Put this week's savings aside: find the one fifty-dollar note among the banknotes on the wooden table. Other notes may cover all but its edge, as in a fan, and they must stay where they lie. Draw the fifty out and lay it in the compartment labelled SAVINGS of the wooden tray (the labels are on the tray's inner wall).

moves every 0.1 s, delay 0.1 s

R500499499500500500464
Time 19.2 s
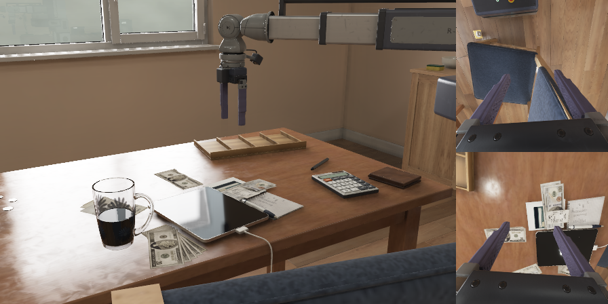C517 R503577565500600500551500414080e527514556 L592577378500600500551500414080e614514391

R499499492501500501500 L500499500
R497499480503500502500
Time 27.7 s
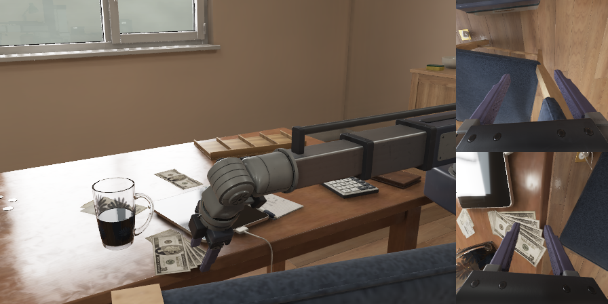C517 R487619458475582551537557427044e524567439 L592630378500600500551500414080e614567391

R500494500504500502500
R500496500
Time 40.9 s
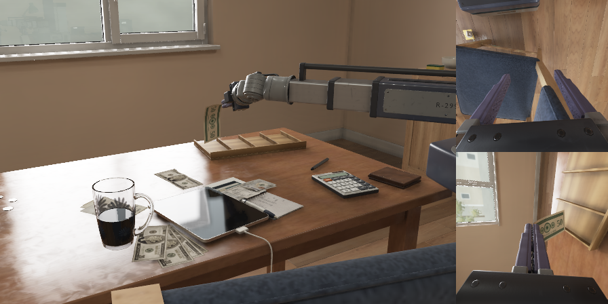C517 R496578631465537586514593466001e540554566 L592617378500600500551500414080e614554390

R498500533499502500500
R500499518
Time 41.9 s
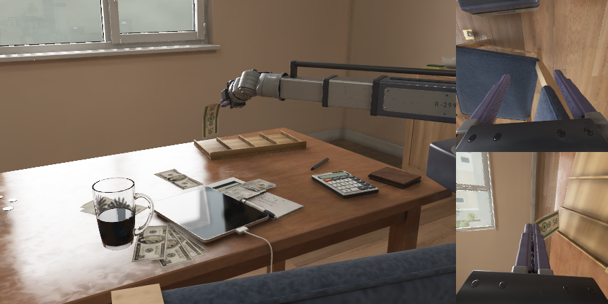C517 R495582639467544584516590459001e537554574 L592617378500600500551500414080e614554391

R502533486483500494500
R505535484482500493500
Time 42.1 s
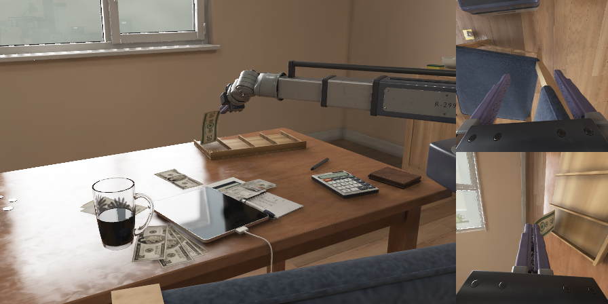C517 R495587637469552580519586452001e536554574 L592617378500600500551500414080e614554391

R508534483481499492500
R509530485482499493500
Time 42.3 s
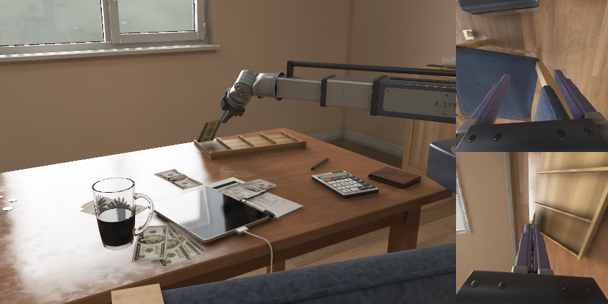C517 R496594634472563572523578441001e535554575 L592617378500600500551500414080e614554390

R508526488483499494500
R506522490485499494500
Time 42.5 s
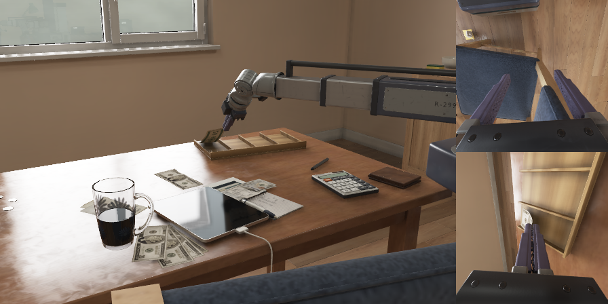C517 R498600631474573564527569433001e535554577 L592617378500600500551500414080e614554390

R505519492486499494500
R504516494487500495500
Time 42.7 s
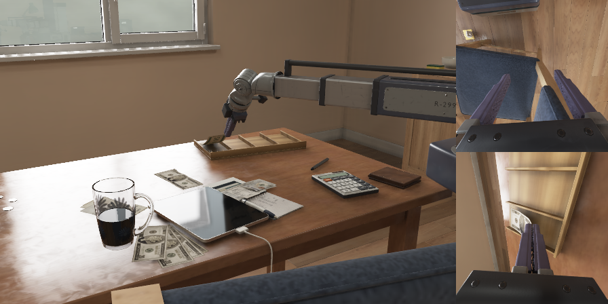C517 R499604629477580556530560426001e535554580 L592617378500600500551500414080e614554390

R504514495487500495500
R503513495488499495500
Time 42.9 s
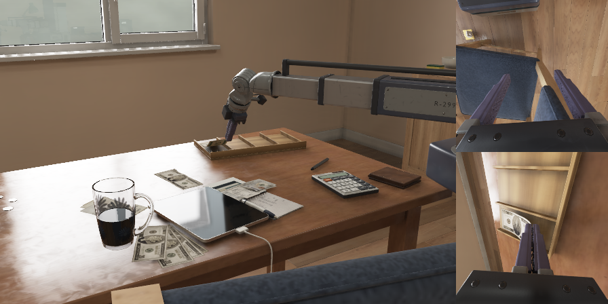C517 R500609628481586547533550420001e533554585 L592617378500600500551500414080e614554390

R503512495488499495500
R503511496488500495500
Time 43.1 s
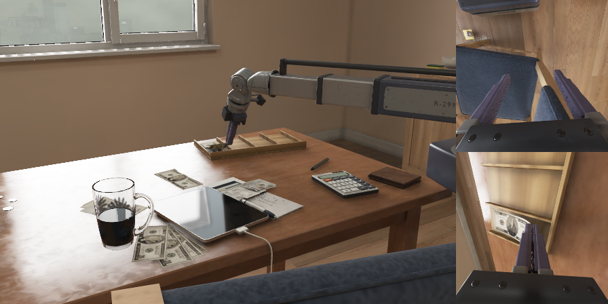C517 R500611627483590541535544417001e532554587 L592617378500600500551500414080e614554390

R503510496488500495500
R503508495489500495500
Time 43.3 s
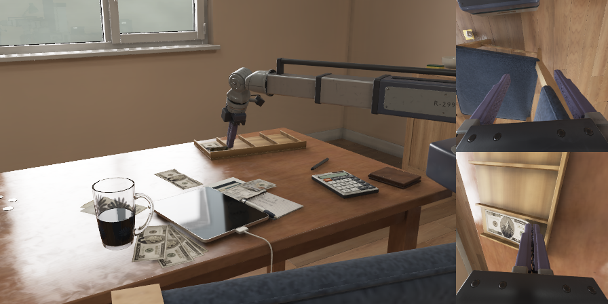C517 R501613626486593533536536414001e530554590 L592617378500600500551500414080e614554390

R503505496490500496500
R502502497494500498500
